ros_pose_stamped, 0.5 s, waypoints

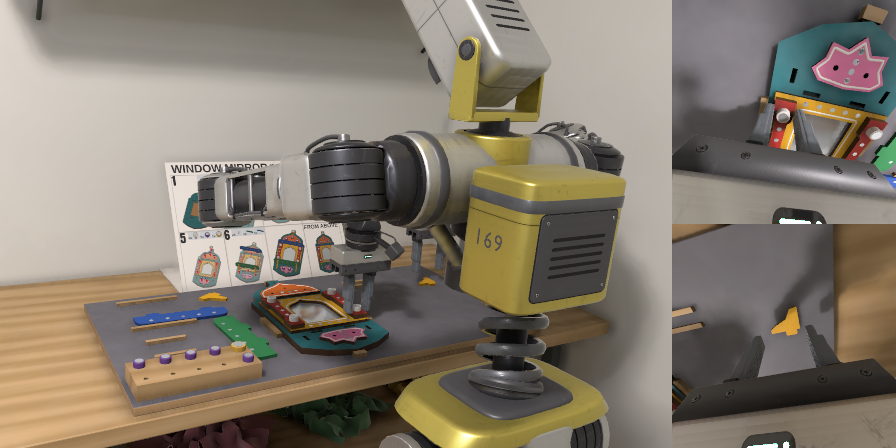R 504 -297 62, 0 0 -100, 0 -100 0, 58. L 364 -16 54, 0 0 -100, 0 100 0, 28. Base. Camera -610 630 509, 83 -50 -25, -50 -86 7
right_pose: {position: {x: 0.5042, y: -0.2975, z: 0.0618}, orientation: {x: -1.000, y: -0.002, z: 0.000, w: 0.001}}
right_gripper: {position: 0.0578}
left_pose: {position: {x: 0.3641, y: -0.0159, z: 0.0539}, orientation: {x: 0.002, y: 1.000, z: -0.001, w: 0.001}}
left_gripper: {position: 0.0283}
base: {forward: 0.0000, left: 0.0000, turn_left: 0.000}

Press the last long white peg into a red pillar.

right_pose: {position: {x: 0.5042, y: -0.2973, z: 0.0616}, orientation: {x: -1.000, y: -0.002, z: 0.000, w: 0.001}}
left_pose: {position: {x: 0.3642, y: -0.0161, z: 0.0663}, orientation: {x: 0.002, y: 1.000, z: 0.000, w: -0.003}}
left_gripper: {position: 0.0003}
base: {forward: 0.0002, left: -0.0001, turn_left: 0.000}
